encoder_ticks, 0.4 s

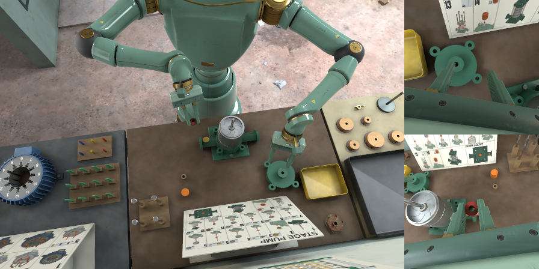R joints 110 27 -101 122 72 -80 -76, 513 -8 224, 65 31 -70, 43 -90 0, 22. L joints 92 63 -94 101 82 -62 -126, 595 334 115, 53 -9 -85, -16 -99 0, 60. Torso joints 287. Base. Camera 885 92 1078, -35 -7 -93, -13 99 -2
3305,2355,902,3433,2868,1142,1185,22,3092,2763,984,3196,2984,1339,613,60,287,0,0,2048

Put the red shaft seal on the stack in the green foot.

3398,2256,943,3487,2990,1059,1304,0,3044,2738,985,3081,2976,1428,514,60,288,0,0,2048
